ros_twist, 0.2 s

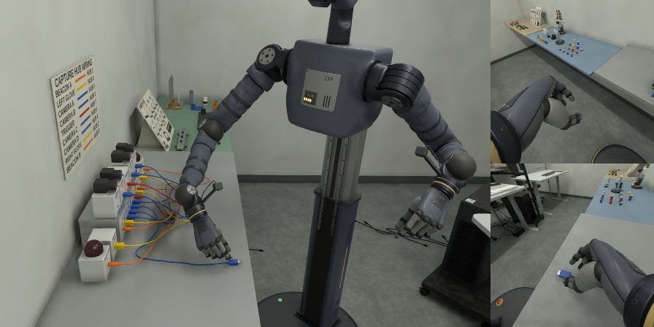R 457 -49 44, -45 38 -81, 64 77 0, 17, tips 15 25 125, 15 69 126, 6 44 74, -10 40 66, -22 39 59. L 265 371 241, 19 -49 -85, -93 -36 0, 17, tips 15 -24 124, 15 -69 126, 6 -43 74, -9 -40 66, -21 -39 60. Base. Camera 1180 630 776, -69 -60 -40, -67 74 5

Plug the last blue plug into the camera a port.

right_twist: {linear: {x: -0.028, y: 0.023, z: -0.068}, angular: {x: 0.10, y: 0.10, z: 0.08}}
right_gripper: {position: 0.017}
right_thumb: {thumb_x: 0.000, thumb_y: 0.000, thumb_z: 0.000}
right_index: {index_x: 0.000, index_y: 0.000, index_z: 0.000}
right_middle: {middle_x: 0.000, middle_y: 0.000, middle_z: 0.000}
right_ring: {ring_x: 0.000, ring_y: 0.000, ring_z: 0.000}
right_little: {little_x: 0.000, little_y: 0.000, little_z: 0.000}
left_twist: {linear: {x: 0.000, y: 0.000, z: 0.000}, angular: {x: 0.00, y: 0.00, z: 0.00}}
left_gripper: {position: 0.017}
left_thumb: {thumb_x: 0.000, thumb_y: 0.000, thumb_z: 0.000}
left_index: {index_x: 0.000, index_y: 0.000, index_z: 0.000}
left_middle: {middle_x: 0.000, middle_y: 0.000, middle_z: 0.000}
left_ring: {ring_x: 0.000, ring_y: 0.000, ring_z: 0.000}
left_little: {little_x: 0.000, little_y: 0.000, little_z: 0.000}
cmd_vel: {linear: {x: 0.000, y: 0.000}, angular: {z: 0.00}}
